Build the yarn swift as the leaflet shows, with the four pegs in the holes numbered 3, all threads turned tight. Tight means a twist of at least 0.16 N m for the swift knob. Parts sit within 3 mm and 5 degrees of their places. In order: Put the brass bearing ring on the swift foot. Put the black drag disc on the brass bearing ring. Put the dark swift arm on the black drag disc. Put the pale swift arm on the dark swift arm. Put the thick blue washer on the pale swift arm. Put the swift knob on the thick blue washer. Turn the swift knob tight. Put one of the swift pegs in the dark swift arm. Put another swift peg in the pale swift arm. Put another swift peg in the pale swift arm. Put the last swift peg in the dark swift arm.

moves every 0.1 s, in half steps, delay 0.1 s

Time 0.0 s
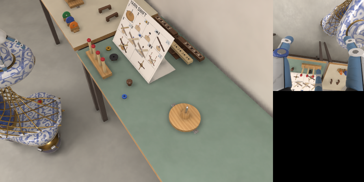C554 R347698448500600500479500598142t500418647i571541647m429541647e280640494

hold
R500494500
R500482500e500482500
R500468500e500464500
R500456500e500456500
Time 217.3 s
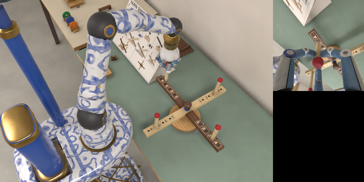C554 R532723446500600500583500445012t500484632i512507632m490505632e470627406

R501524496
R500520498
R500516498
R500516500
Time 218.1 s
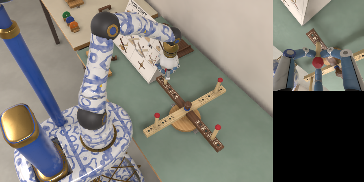C554 R532732445499600502583502445012t500484631i512507632m490505632e472629409

R500502500
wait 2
Rt500503499i495497497m504497498
Rt500501500i498499499m501499499
Rt500499500i501500500m499500500
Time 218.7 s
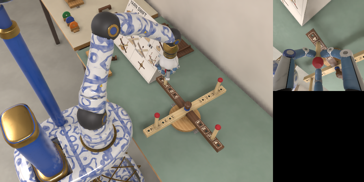C554 R532733445499600502583502445012t500484632i512507632m490505632e472629409

Rt500499500i501501500m499501500
Rt500498500i502501500m499501500
Rt500497500i502501500m498501500
Rt500494500i505503500m494504500
Rt500492500i508505500m490506500
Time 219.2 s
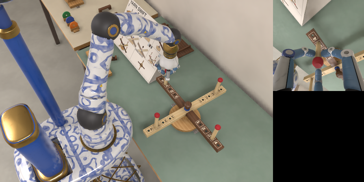C554 R532733445499600502583502445017t500481632i515508632m488507633e472629409

Rt500495500
hold
hold
hold
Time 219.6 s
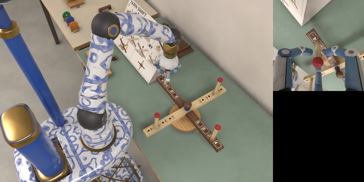C554 R532733445499600502583502445033t500475632i521512632m479512633e472629409

hold
hold
R500482498
R500460500t500497500i502501500m498502500
R500436500t500492502i507504502m493504502
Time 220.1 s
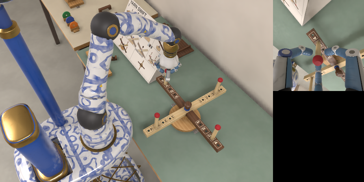C554 R532730445499600502583502445035t500475632i522513632m478512633e472629408

R496420499t500489506i511507508m488507508
R480414484500500502500t500486513i512507512m488507512
R466416467t500488512i510506511m489506511
R454428459i507504507m493504507
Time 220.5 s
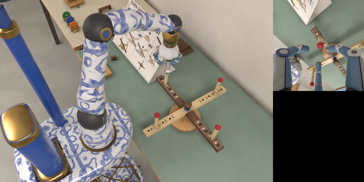C554 R529713442499600503583502445062t500462641i534520642m466520642e468624400

R452442457
R462458465
R474474475
R487488488t500498500
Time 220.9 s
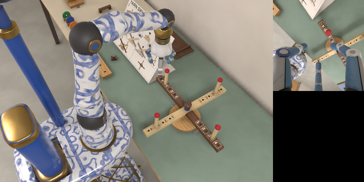C554 R520701434499600503583502444073t500456646i539523646m461523647e462618383

hold
hold
hold
hold
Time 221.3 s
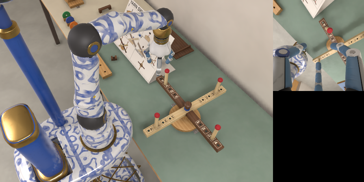C554 R519700433499600502583502445075t500455647i539523646m461523647e461617380

hold
hold
hold
hold
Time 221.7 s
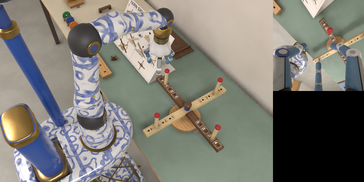C554 R519700433498600502583502444075t500455647i539523646m461523647e461617380

hold
hold
hold
hold
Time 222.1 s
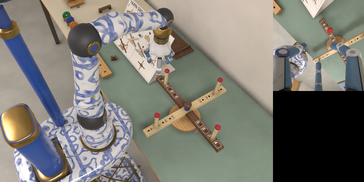C554 R519700433498600502583502444075t500455647i539523646m461523647e461617380

done
